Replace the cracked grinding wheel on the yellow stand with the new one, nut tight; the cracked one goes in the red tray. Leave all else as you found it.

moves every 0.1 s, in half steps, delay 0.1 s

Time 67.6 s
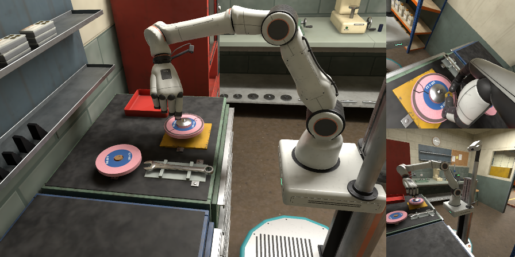C535 R472646476501600500518500402004t524548655i526582657m509564589r486561579l469560572e556570476

R415512515501514502500
R425522514499514504500
R437536513499512504500
R461554509501508504500
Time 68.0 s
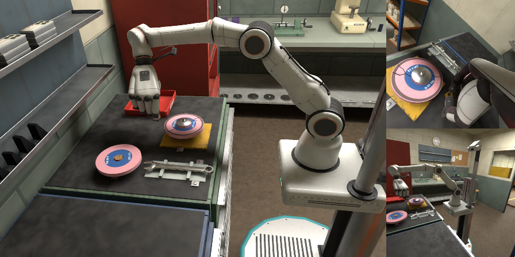C535 R454651479502600499507499400004t524548655i526582657m509564589r486561579l469560572e542583480

R484564502
R498562501
R502552501
R502540501
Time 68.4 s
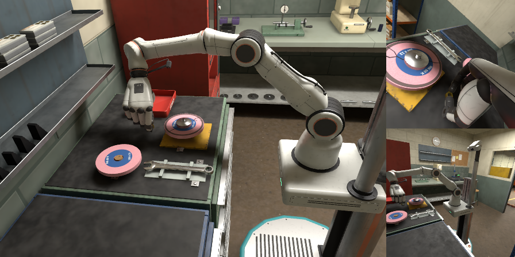C535 R450664480501600500505500400004t524548655i526582657m509564589r486561579l469560572e540586481

R501524502
R502510499
hold
hold
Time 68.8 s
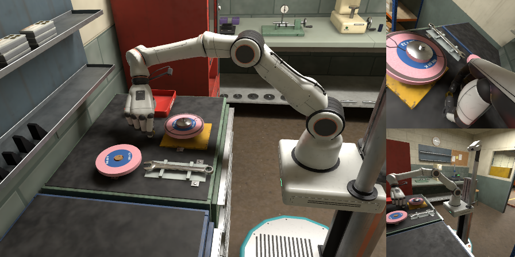C535 R450669480500600500505500400003t524548654i526582657m509564589r486561579l469560572e540586481

Rt501504499i501496498
R502502499t501500500i500499500
Rt500499500i500501500
R502500501t500498500i500502500
R502498501t500497500i500503500
R504494501t500497500i500503500
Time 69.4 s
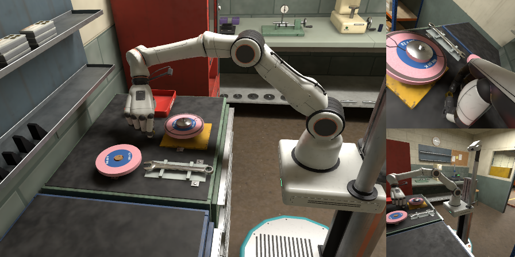C535 R450669480500600500505500400006t524546654i526583657m509564589r486561579l469560572e540586481

R504480499t500492500i499510499m500499506r500498505l501498505
R502464499t499488500i498514499m500499508l500498504
R502444499t497485509i497517505m500500508r500496506l501497508
R506428498500502500500t496486516i497516515m500500508r500498507l500499505
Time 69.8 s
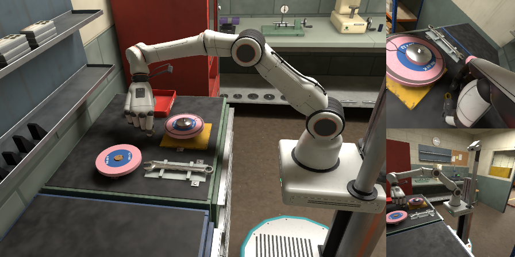C535 R450663480500600500505500400023t524536655i524596657m509563596r486559584l469558576e541584481

R512420499500508500500t498495514m499499507r500499506l500500504
R520422497500516500500t498498506m499499506r500501505l501500502
R534438495500530500500t498498501r500500503l501500502
R547458491500542500500t499497500r500500503l501500502
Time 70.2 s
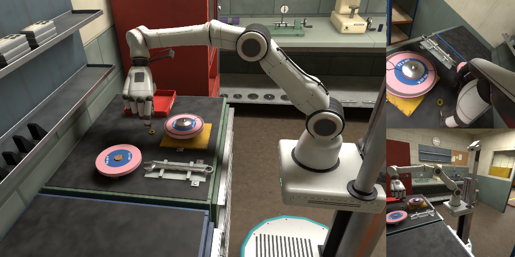C535 R452647479500600500495500400038t520526670i521610671m508562605r486557591l469557582e550575479

R554474491498548501500t501500499l500500502
R556486491498548501500t502499500l500499502
R554496491498548501500
R553498490500548500500l501499501
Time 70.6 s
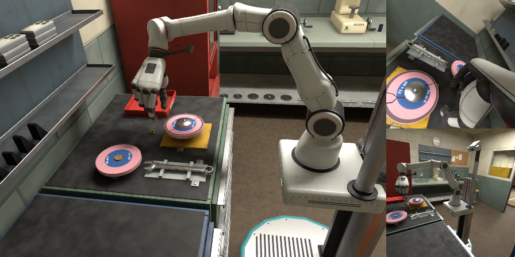C535 R464643477500600500460500408040t521524670i522610671m508562605r486557594l469556584e571561473

R556496491501548502500
R554496491501546502500
R554496491501546502500
R554498491500548500500
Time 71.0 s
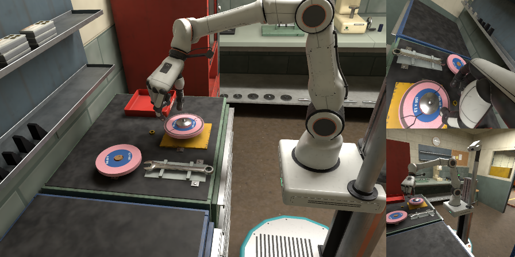C535 R475642476500600500429500429041t521524670i522610671m508562605r486557594l470555585e592554465

R553496490500548500500
R547498491500542500500
R530498496502524501500
hold
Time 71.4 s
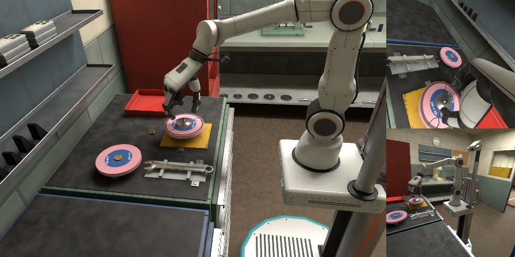C535 R485642474500600499410500457041t521524670i522610671m508562605r486557594l470555585e609553458

hold
hold
Ri500501500
Rt500491503i500512500m500502507r500500501
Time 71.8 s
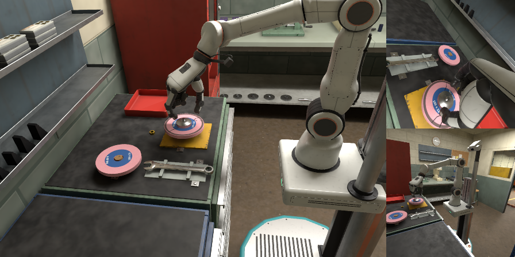C535 R486642474500600500410500457041t521524670i522610671m508562605r486557594l470555585e609553458

Rt501471504i501530498m498519533r499504520l500499506
Rt501441491i505555487m497566552r496536555l498510541
Rt501442482i508554481m497608535r491591558l491558563
Rt499459477m500592508r497618524l486615529
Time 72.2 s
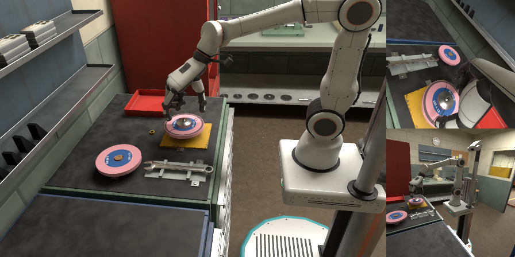C535 R486642474500600500410500457132t523477670i524656664m505605655r483576639l470557615e609553458

Rt499482484i504520487m501549491r501583494l487606490
Rm501520492r504535487l495559467
Rt500497497m500510495r501513492l500517482
R500502500t500503502i500497503m500502502r500503501l504497503
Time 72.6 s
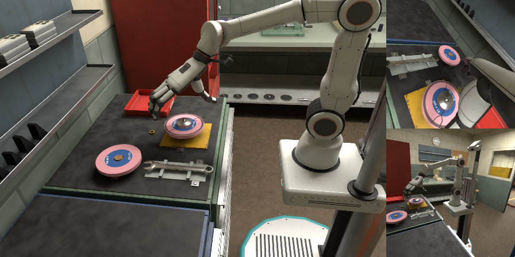C535 R486642474500600500410500457136t521448650i530684648m506682650r482680647l455675621e609553458

R497520503t500509507i500490510m500492509r500494508l504492509
R491538507t500512512i500488512m500488512r500488512l503492509
R491544507t500512511i500488512m500487512r500487512l502492508
R493538504t500510507i500488510m500488510r500488510l501492508
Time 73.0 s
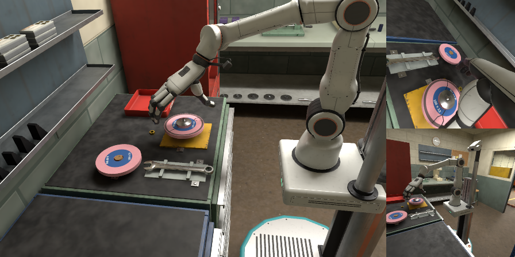C535 R484648474500600500410500457136t521458659i530674658m506674660r482674655l459669629e605553459

R499530504t500510506i500494505m500495505r500495504l500497503
R505524503i500494504m500495504r500495504l500496503
R509516504
R509512504t500494497i500499501m500498501
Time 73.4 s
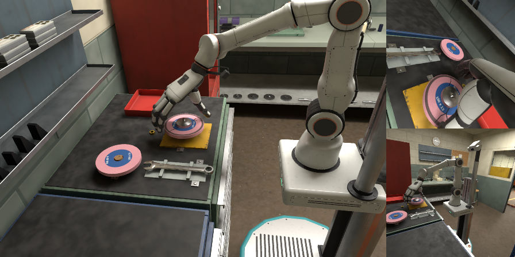C535 R484654475500600500410500457136t521470667i530664667m506665668r482665663l461659638e603553460

R507506502t500490494i500499501m500499500
Rt500498498
Rt500503501
Rt500505502
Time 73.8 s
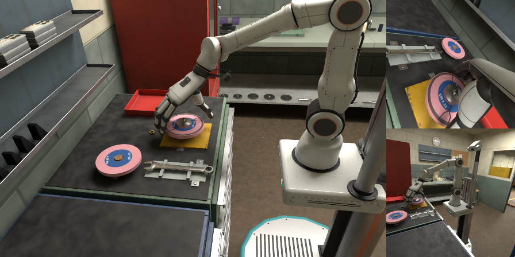C535 R485656475500600500410500457136t521467665i530662668m506663669r482663664l461656640e604553460

Rt500505503i500497502m500497502r500498502l499502499
Rt500505503i500496503m500496503r500495504l499496503
R502500501t500505503i500496503m500496503r500494504l499491506
Rt500504502i500495503m500496503r500493504l500495503
Rt500503502i500495503m500495503r500494503l500495503
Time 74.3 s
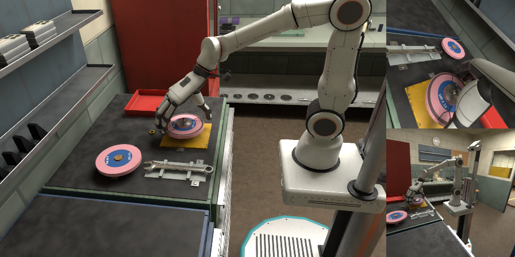C535 R485656475500600500410500457136t521473668i530658671m506659672r482658668l460650644e604553460

Rt500502502i500499500m500495503r500494503l500497502
Rt500503503m499500500r500495503
Rt500505503i500501499m500501499r500495502
Rt500506503r500495501l500498501
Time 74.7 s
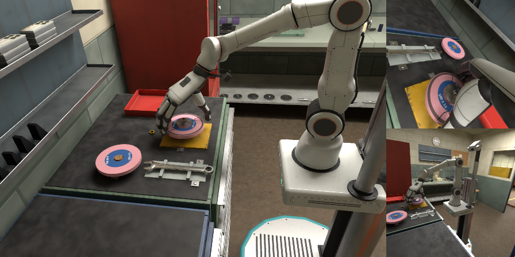C535 R485656475500600500410500457136t521476671i530657672m506657674r482651672l460646646e604553460

Rt500506503i500501500r500499500
Rt500505502
Rt500505502l500501500
Rt500504502
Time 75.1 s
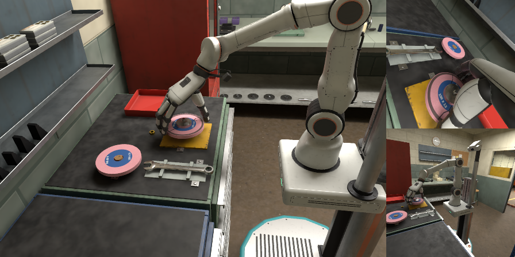C535 R485656476500600500410500457136t521484675i530658671m506657673r482650672l460645647e604553460

hold
Rt500503501l500499501
Rt500508502i500496501m500498500r500502499l500504498
Rt500519504i500490503m500495501r500501499
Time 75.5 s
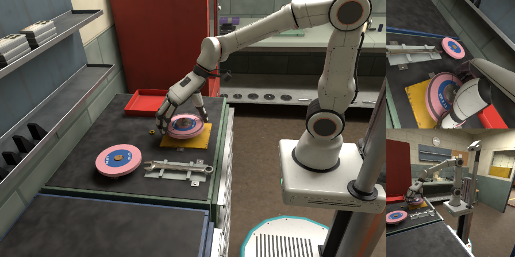C535 R485656476500600500410500457136t521486676i530658671m506657673r482650672l460645647e604553460

Rt500530505i500485505m500491502r500499500
R500498500t500532505i499484505m500490502r500497501
hold
Rr500497501
Rr500498500
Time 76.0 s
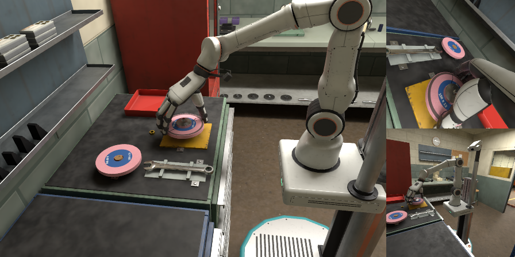C535 R485656476500600500410500457136t521490677i530656672m506657673r482651672l460648645e604553460

hold
R500498500
R500490500
R500480500
R500470500
R500460500
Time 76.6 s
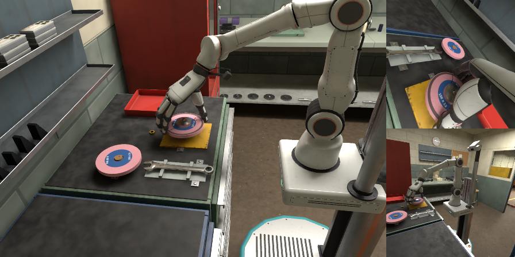C535 R485653475500600500410500457136t521490677i530657672m506657674r482651672l460648645e604553460

R500448500
R497434505500504500500
R484446525500516500500t499529504r501498501
R468470548498528501500
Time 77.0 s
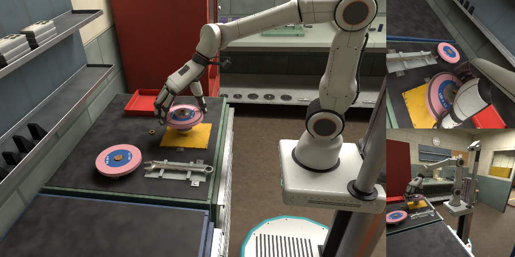C535 R483642478500600501407500462136t521491677i530657672m506657674r482651672l460648645e606553459

R457490562498534501500
R454496567500536500500
R453496565502538501500
R453496565503540503500
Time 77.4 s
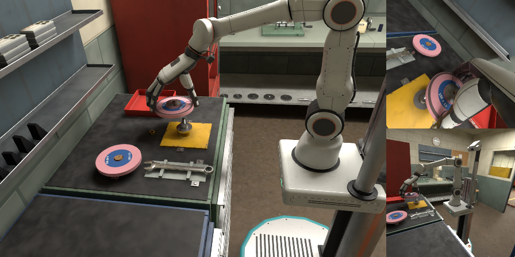C535 R473642492502600499401501489136t521491677i530657672m506657674r482651672l460648645e599553462

R453496565503540503500
R454498567503538503500
R453500565503536503500
R455504564503536503500
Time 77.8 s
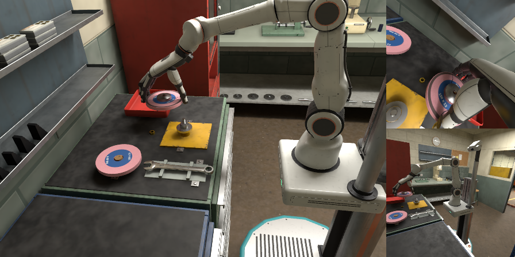C535 R463643506501600499402501519136t521491677i530657672m506657674r482651672l460648645e589555466

R455506564503538503500
R455508564505538503500
R457512562504536501500
R458512559502534501500
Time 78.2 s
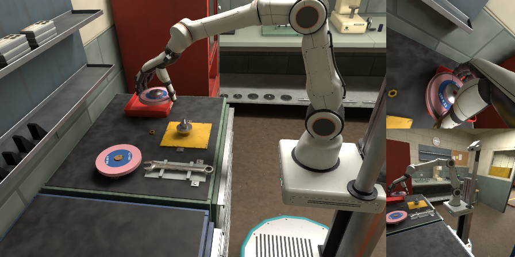C535 R453647520501600498411502546136t521491677i530657672m506657674r482651672l460648645e578558471

R460512557505532503500
R466510549505528503500
R481502528505516503500
R494496510505506503500
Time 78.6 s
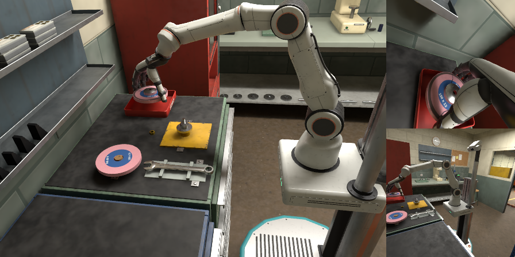C535 R445651530501600498422502563136t521491677i530657672m506657674r482651672l460648645e568563475

hold
hold
hold
Rt499528504m500489502r501497501
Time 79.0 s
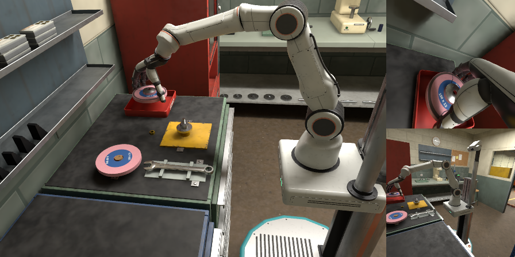C535 R445651530500600500422500563136t521491677i530657672m506657674r482651672l460648645e568563475

R501502498
R501520496
R499534496500502500500
R499538498
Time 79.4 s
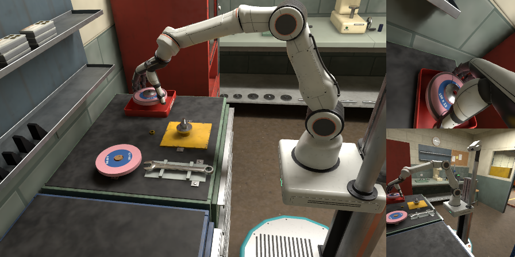C535 R445656529500600500423500563136t521491677i530657672m506657674r482651672l460648645e567563475

R501532498
R504526499
R502518499
R502514499
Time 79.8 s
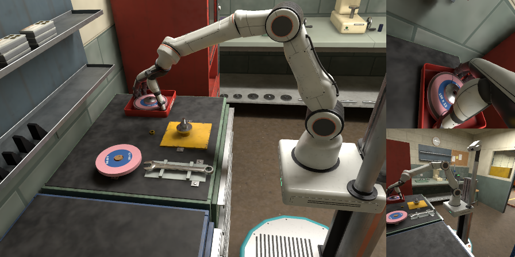C535 R445663529500600500423500564136t521491677i530657672m506657674r482651672l460648645e565564476

R502506499
hold
hold
R502504501t499521504i500488504m500492502r500499500l500501499
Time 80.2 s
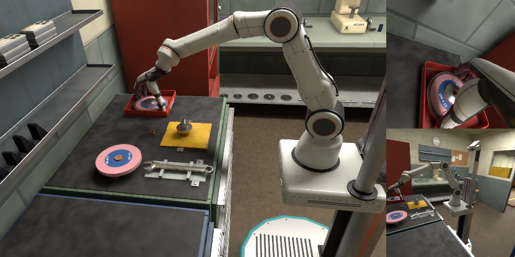C535 R445664529501600499423501564136t521491677i530657672m506657674r482651672l460648645e564565476

R502502501t500507502i500496502m500497501l500501500
R502498501t500500499i500501500m500501500r500501500
R502492499t500497499i500501499m500501499r500501499l500503498
R502478499i500502498m500502498r500502499l500503498
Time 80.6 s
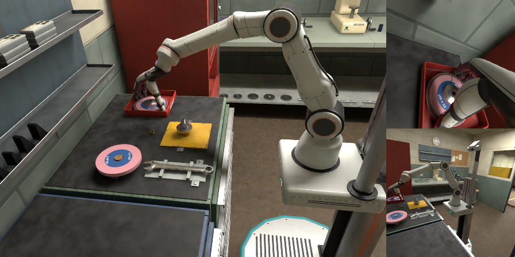C535 R444664530501600499423501564136t521488676i530658672m506658674r482652672l460648645e564565476

R504462499t500498499i500503498m500503498r500503498l500503498
R506454498t500492496i500503498m500502498r500506497l500505497
R503460497t500491495i500501499m500499500r500506497l500506496
R501474498t500491496i500499501m500498501
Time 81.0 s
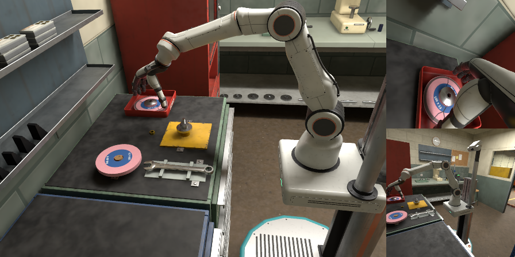C535 R445655529500600500423500564136t521482673i530660670m506660671r482657669l460655641e567563475

Ri500497502l500501499
Rt500497499
hold
R504494499t500496497i500502498m500502498r500503498l499505497
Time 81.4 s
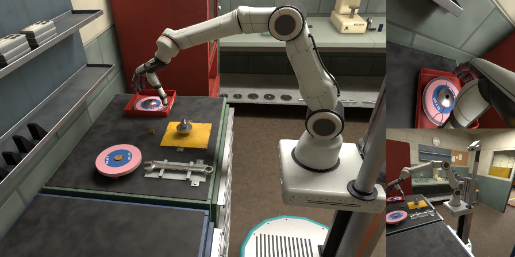C535 R444654529500600500423500564136t521476671i530658671m506658673r482659668l461653642e567563475

R504472491500498500500t500492495i500508494m500508494r500508494l499509493
R500450477501492502500t500489493i500511492m500510492r501507494l500507494
R497448443502480508500t501492495r501507494l500508493
R494462410503470512500t498496498
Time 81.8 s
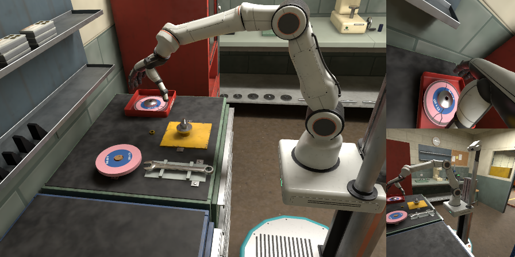C535 R444646523497600501418497558136t521466664i530668664m506668665r482667661l460662635e571561472

R493474390504464514500t500498499m500501500
R492484388504462514500
R492490386503462512500
R491492384505462509500
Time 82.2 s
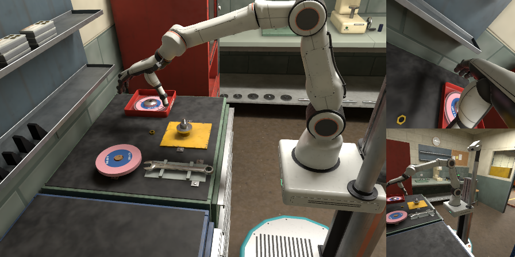C535 R441642499487599503406487532136t521464663i530669663m506669665r483669659l460665632e580557466

R489496383504460505500
R488498387502462499500
R486502390501462496500
R486502388500462494500
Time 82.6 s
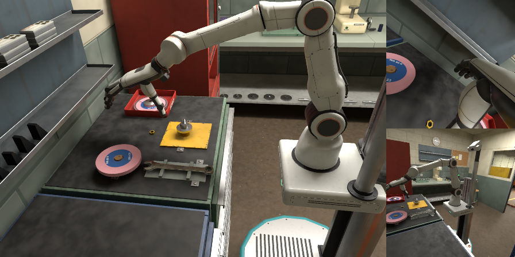C535 R438642474486599503401486503136t522464663i530669663m506669665r483669659l460665632e580557463

R488506387500462492500
R486506390499464490500
R485508392499464488500
R486508396497464488500
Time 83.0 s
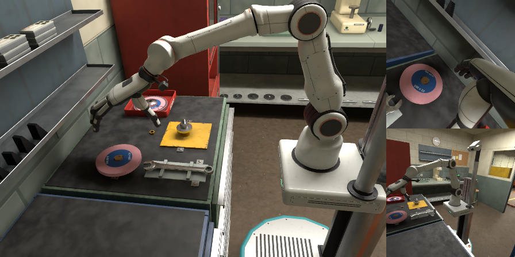C535 R435643449493600502403494475136t522464663i530669663m506669665r483669659l460665632e572560460

R488508410497468488500
R491504430495476491500
R497502459496486495500
R501500489
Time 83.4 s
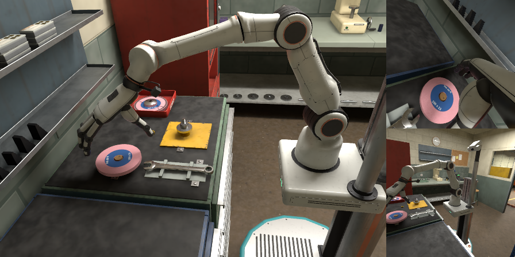C535 R433645434501600502410501457136t522464663i530669663m506669665r483669659l460665632e563564457

hold
hold
hold
hold
